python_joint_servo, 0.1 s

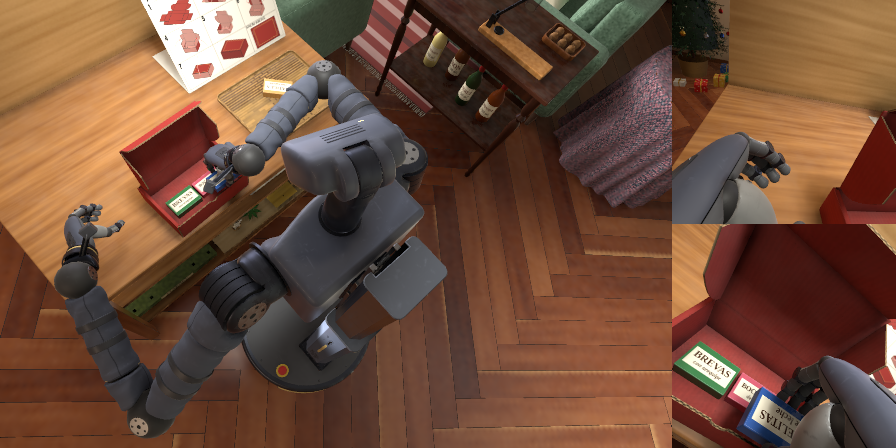R joints 79 14 -91 123 43 -100 99, 411 37 899, -1 0 -100, 100 8 -1, 41, tips 15 17 124, 21 73 125, 4 73 125, -12 73 122, -27 69 109. L joints -17 50 24 124 71 -56 48, 465 322 929, 24 -70 -67, -94 -33 0, 50, tips 15 -15 124, 21 -80 126, 4 -79 125, -12 -80 122, -28 -81 109. Torso joints 645. Base. Camera -91 286 1917, 18 -36 -91, -66 -73 16
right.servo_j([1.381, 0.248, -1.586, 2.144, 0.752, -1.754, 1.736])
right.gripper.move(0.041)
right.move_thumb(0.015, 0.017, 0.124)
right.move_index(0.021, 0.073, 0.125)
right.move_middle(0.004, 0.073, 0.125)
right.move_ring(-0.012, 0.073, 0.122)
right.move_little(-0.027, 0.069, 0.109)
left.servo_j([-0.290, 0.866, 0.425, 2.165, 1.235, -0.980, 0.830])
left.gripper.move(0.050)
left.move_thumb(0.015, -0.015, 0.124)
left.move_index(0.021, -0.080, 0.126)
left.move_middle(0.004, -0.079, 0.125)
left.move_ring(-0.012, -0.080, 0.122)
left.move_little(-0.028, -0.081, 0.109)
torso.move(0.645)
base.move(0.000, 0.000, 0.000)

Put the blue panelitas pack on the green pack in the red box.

right.servo_j([1.379, 0.090, -1.584, 1.980, 0.751, -1.745, 1.726])
right.gripper.move(0.026)
right.move_thumb(0.016, 0.029, 0.123)
right.move_index(0.021, 0.067, 0.124)
right.move_middle(0.004, 0.068, 0.124)
right.move_ring(-0.012, 0.072, 0.122)
left.servo_j([-0.289, 0.866, 0.425, 2.165, 1.236, -0.981, 0.831])
left.move_little(-0.028, -0.082, 0.109)
